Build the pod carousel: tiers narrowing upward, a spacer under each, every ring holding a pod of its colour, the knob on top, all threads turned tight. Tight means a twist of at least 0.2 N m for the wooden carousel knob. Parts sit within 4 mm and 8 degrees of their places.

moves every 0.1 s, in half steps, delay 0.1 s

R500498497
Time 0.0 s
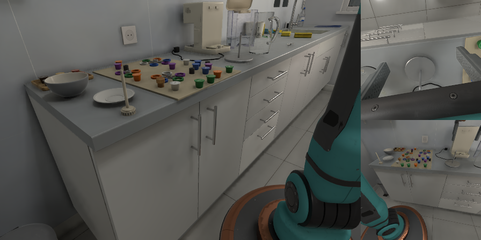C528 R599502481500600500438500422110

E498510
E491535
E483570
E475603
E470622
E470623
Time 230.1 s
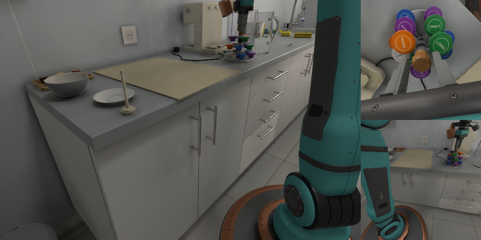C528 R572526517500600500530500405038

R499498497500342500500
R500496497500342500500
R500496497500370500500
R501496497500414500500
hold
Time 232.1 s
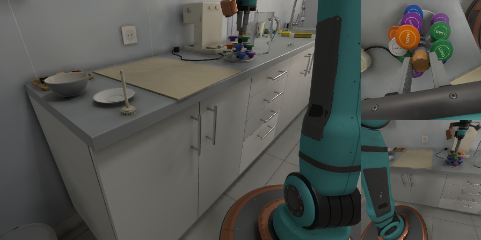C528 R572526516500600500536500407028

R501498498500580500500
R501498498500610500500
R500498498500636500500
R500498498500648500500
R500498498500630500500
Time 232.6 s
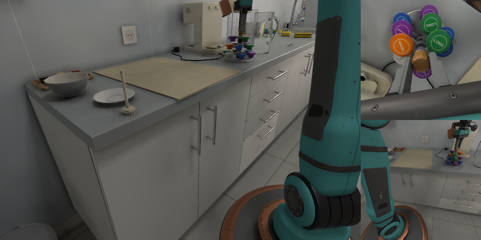C528 R572526516500600500475500403028

R499498498500602500500
R499498498500574500500
R500496497500486500500
hold
hold
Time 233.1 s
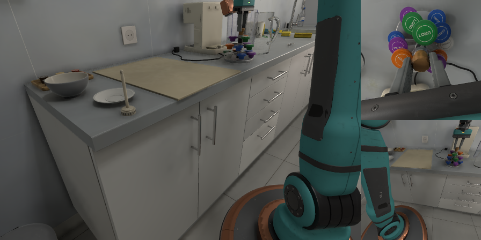C528 R572526516500600500432500426028

hold
hold
hold
R500496497500498500505
R501496497501502502500
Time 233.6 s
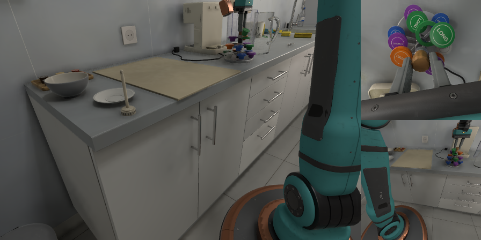C528 R572526516500600500443500418028

R501498497501510502500
R501498497501520502500
R500500497501530502500
R500500497500534500500
R500502497500536500500
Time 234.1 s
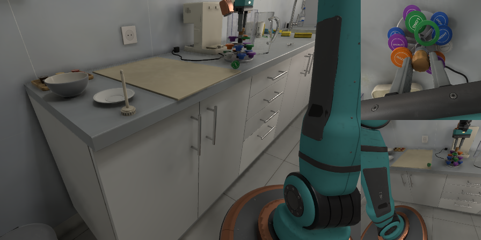C528 R572526516500600500436500424028

R500502497500534500500
R500502497500526500500
hold
hold
hold
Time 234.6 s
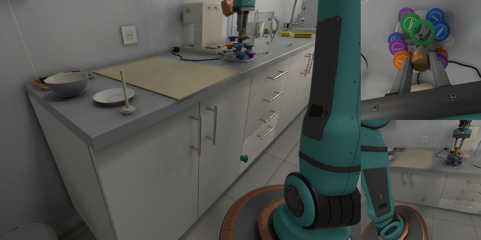C528 R572526516500600500423500436028

hold
hold
R501502498500514500500
R501504498500526500500
R501504498500536500500
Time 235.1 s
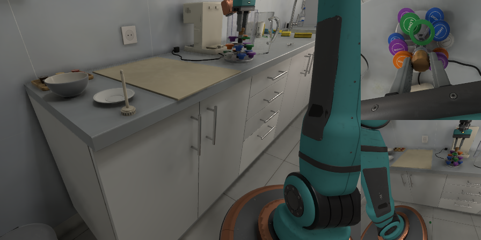C528 R572526516500600500422500438028

R501504498500540500500
R501504498500542500500
R501504498500542500500
R501504498500532500500
hold
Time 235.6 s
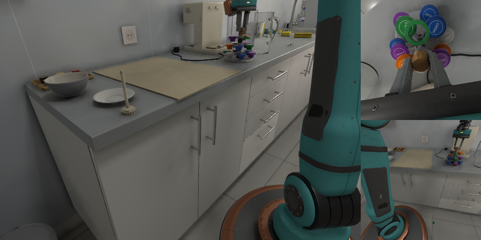C528 R572526516500600500409500459028

hold
hold
hold
hold
R501498498500500500500
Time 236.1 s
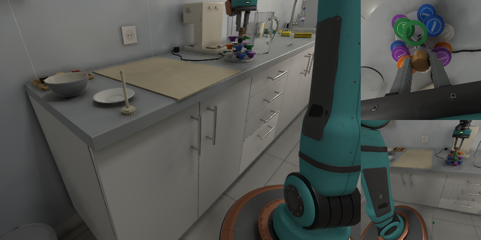C528 R572526516500600500407500464028

hold
hold
hold
hold
hold
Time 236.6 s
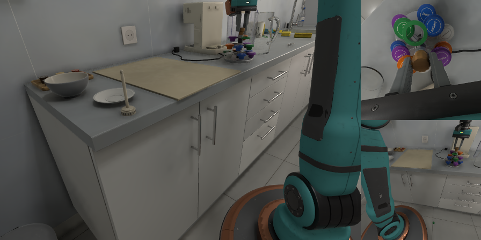C528 R572526516500600500407500464028

hold
hold
hold
hold
hold
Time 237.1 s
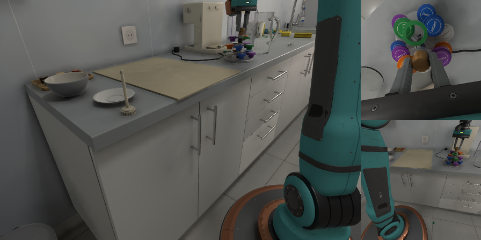C528 R572526516500600500407500464028

hold
R501496498500500500512
hold
hold
hold
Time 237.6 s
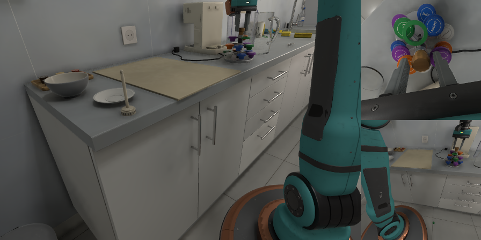C528 R572526516500600500407500464040

hold
R500494496
R500488496502502501500
R501472496
R501454496
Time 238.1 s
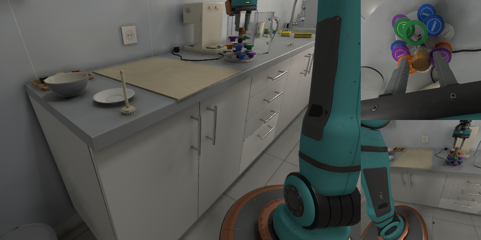C528 R572525516500600500407500464040

R501438496
R501430498
R499432497
R501438498
R500452496
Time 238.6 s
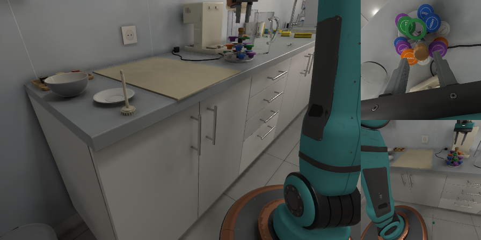C528 R572515516500600501407500464040

R501466496
R501478496
R501488498
hold
hold
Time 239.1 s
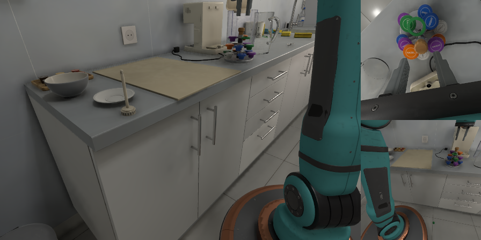C528 R573509516500600501407500464040

hold
hold
R500496496
hold
hold
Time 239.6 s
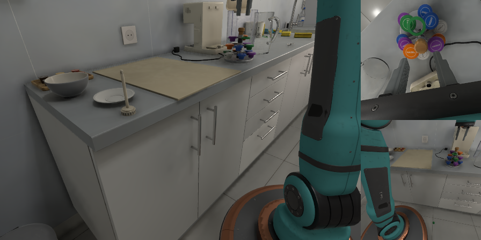C528 R572509516500600501407500464040

R506494489
R517492483
R541492466500496500500
R566494450500494500500
R592498434500492500500
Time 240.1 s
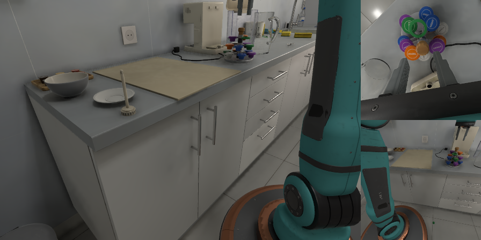C528 R575509514500600500407500464040

R608504422500490500504
R617508414500490500500
R621510410501488498500
R623510410501488498500
R622512411501488498500
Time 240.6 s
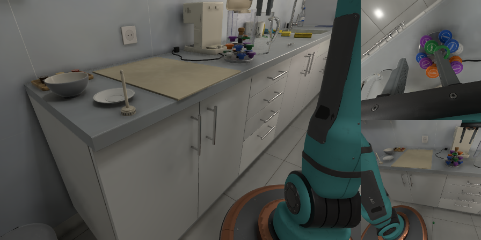C528 R596510500499600501409500458044

R623514410498488499500
R623514409498488499500
R623516410498488499500
R622516411501488498500
R613516416501490498500
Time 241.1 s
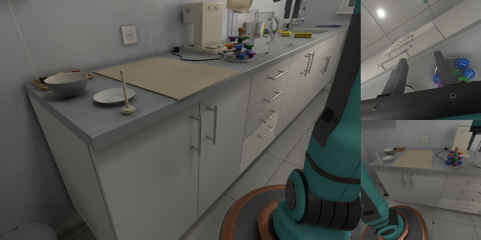C528 R619513483499600500413499451044

R600516426501492498500
R576518443498494499500
R553516460498496499500
R531512477
hold
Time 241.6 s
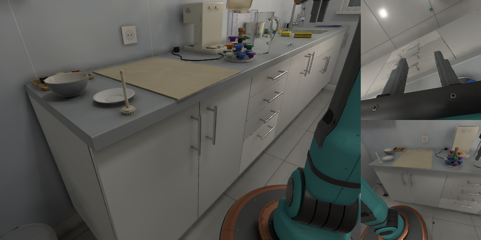C528 R635517472499600500415500447044

hold
hold
hold
R499508494500502500500
R497522493498506499500
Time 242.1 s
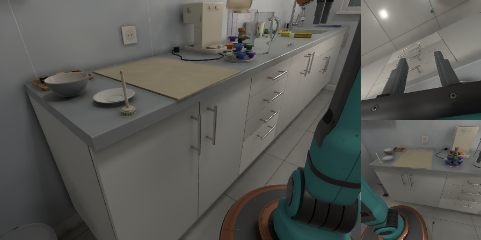C528 R636517471500600500416500446044

R494552491497512498500
R490582489495518497493
R485618486493524496500
R482646483491528495500
R481666481489532494500
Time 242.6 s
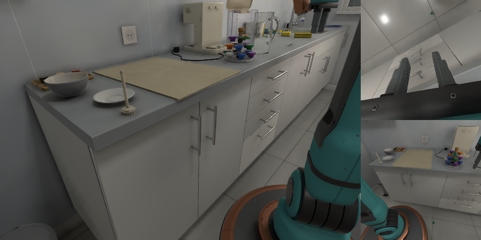C528 R634531470501600497411500455037

R481676480489534495500
R481680479489534495500
R480680480491534496500
R480680479491534497500
R481680480490534499500
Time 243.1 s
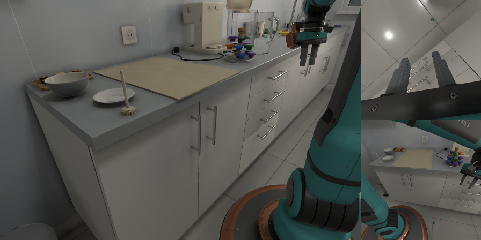C528 R631564467503599489403500475037

R480680481488534499500
R481680480488534500500
R480680481488534498500
R480680482488534499500
R481680483488534499500
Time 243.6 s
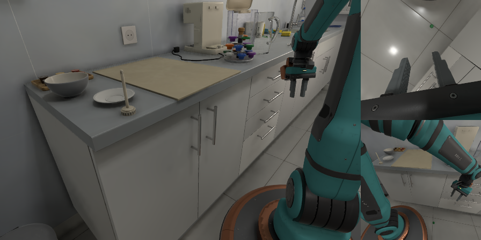C528 R627598464500598481400500497037

R480680484488534502500
R481680485488534502500
R481680484488534503500
R480680484488534504500
R479680483488534502500
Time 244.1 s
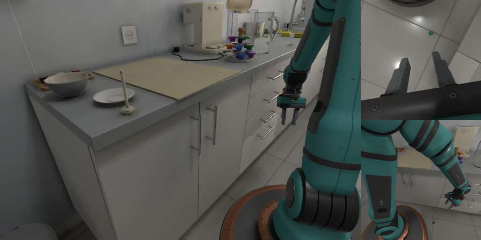C528 R624633461494596473402500519037

R480680484488534503500
R481680484488534503500
R481680485489534506500
R482680485489534506500
R480680484490534506500
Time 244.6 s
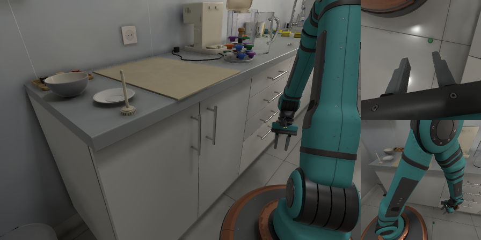C528 R620667459485593467409500541037

R482680484490534507500
R481680485490534507500
R480680486491534508500
R481680486490534507500
R481678487490532507500
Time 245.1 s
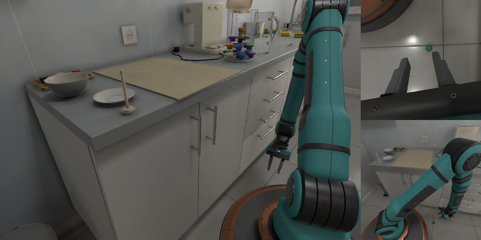C528 R616701456473590465420499560037

R481680485491532507500
R480680486492534509500
R481678485493534510500
R483674489494532508500
R484658488495528509500
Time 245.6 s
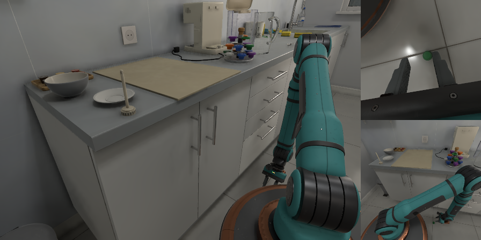C528 R613736454461586466434500576037

R486638488496524507500
R491604493498518506500
R494572495500512503500
R497540498
R498518499500504500500
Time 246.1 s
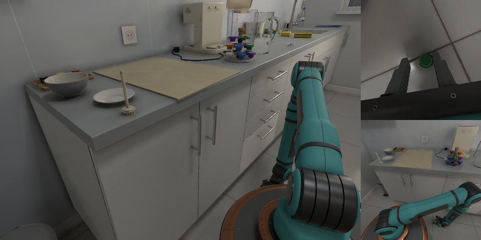C528 R610758452453583470445500584037

hold
hold
hold
hold
hold
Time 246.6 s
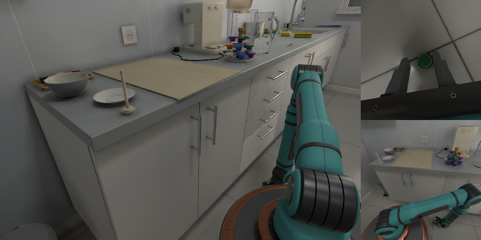C528 R610760452453583470446500584037

hold
R501498503
hold
hold
hold
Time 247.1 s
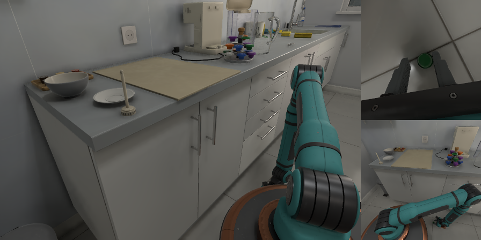C528 R610760452453583470446500584037

hold
R496502500
R493510500
R490524501
R493536500
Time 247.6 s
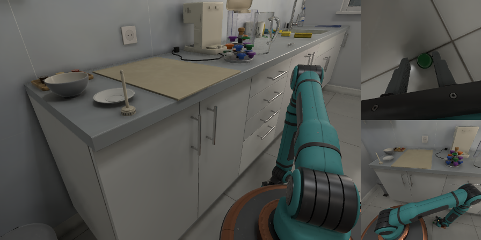C528 R610761452453583470446500584037

R496542500
R498542499
R499532502
R498522499
R500510500
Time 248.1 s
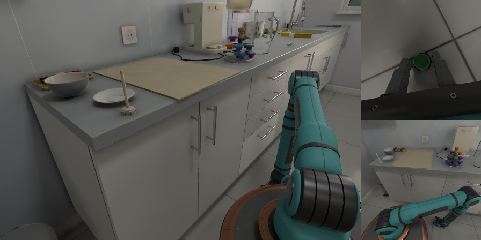C528 R609768452453583470446500584037

hold
hold
R500498500500500500487
hold
hold
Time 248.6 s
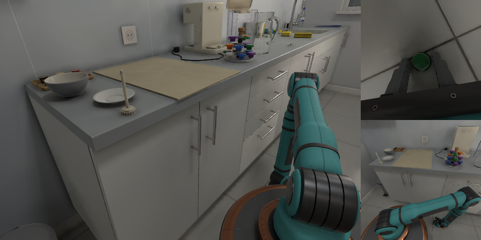C528 R609769452453583470446500584026

hold
hold
hold
R500488500
R498472499503500499500
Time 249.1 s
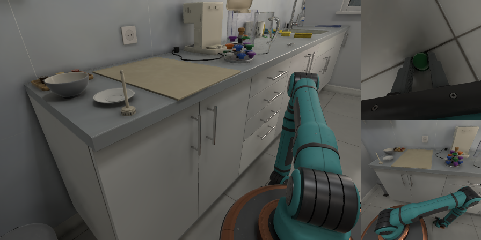C528 R609769452453583470446500584025

R496442500504498498500
R492410497503498495500
R486374496505496492500
R482346495507496490500
R478328493508494488500
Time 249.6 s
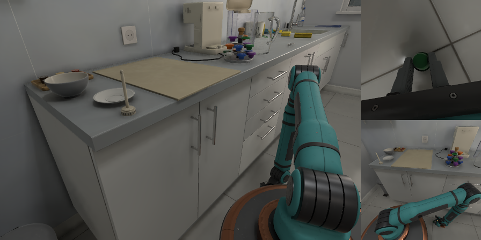C528 R608756452455585471445500584025

R477320492509494487500
R475316491509494487500
R475316490509494487500
R472316491509494487500
R472316490509494487500
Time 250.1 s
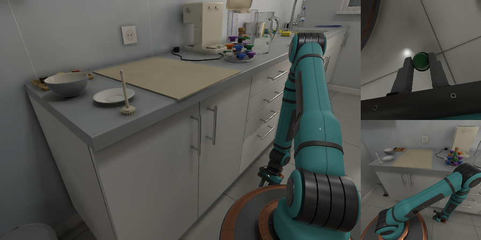C528 R604723451464590475442500582025

R473314490509492487500
R475314490509492487500
R476314489510492487500
R476314489510494487500
R476316489510494487500
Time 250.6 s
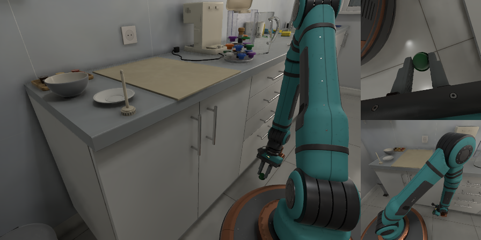C528 R599688449473594480439500579025

R476316489510492487500
R477318490510492487500
R476318488510492488500
R477318486510492488500
R477318483512492486500
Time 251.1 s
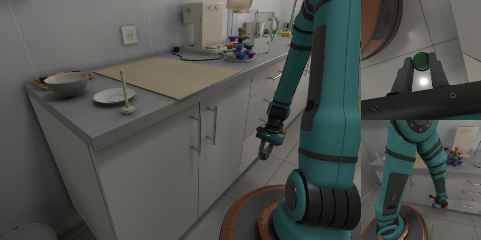C528 R594655447482597486435499576025

R476316482513492485500
R475316480515492484500
R475314480515492484500
R472314480515492484500
R471314481515492484500
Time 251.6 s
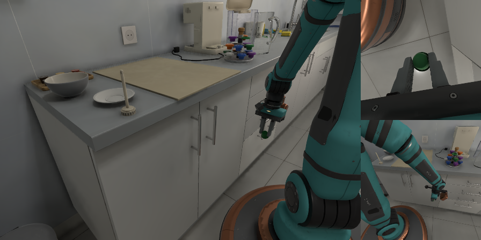C528 R589621444493600494431499572025

R466314484517492483500
R460316489517492483500
R453316496518490482500
R442320503519490482500
R433326511520490481500
